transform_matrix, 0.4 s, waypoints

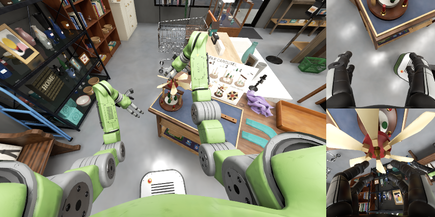R 676 -111 291, 31 38 -87, -76 65 2, 48, tips 18 -33 146, 18 30 147, -18 26 146, -18 -26 146. L 561 143 127, 19 -42 -89, -88 -47 3, 126, tips 18 74 147, 18 -74 147, -18 -74 147, -18 74 147. Base. Camera 108 -7 738, 57 -6 -82, -10 -100 0
right matrix: -0.576 -0.758 0.308 0.676 -0.655 0.653 0.382 -0.111 -0.490 0.019 -0.872 0.291; gripper: 0.048; thumb: 0.018 -0.033 0.146; index: 0.018 0.030 0.147; middle: -0.018 0.026 0.146; ring: -0.018 -0.026 0.146
left matrix: 0.435 -0.880 0.191 0.561 -0.776 -0.474 -0.417 0.143 0.457 0.033 -0.889 0.127; gripper: 0.126; thumb: 0.018 0.074 0.147; index: 0.018 -0.074 0.147; middle: -0.018 -0.074 0.147; ring: -0.018 0.074 0.147
base: 0.000 0.000 0.000

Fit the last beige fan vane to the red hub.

right matrix: -0.744 -0.567 0.354 0.616 -0.510 0.824 0.248 -0.157 -0.433 0.004 -0.902 0.337; gripper: 0.060; thumb: 0.018 -0.038 0.147; index: 0.018 0.038 0.147; middle: -0.018 0.038 0.146; ring: -0.018 -0.037 0.146
left matrix: 0.434 -0.880 0.193 0.560 -0.776 -0.474 -0.416 0.143 0.458 0.031 -0.889 0.128
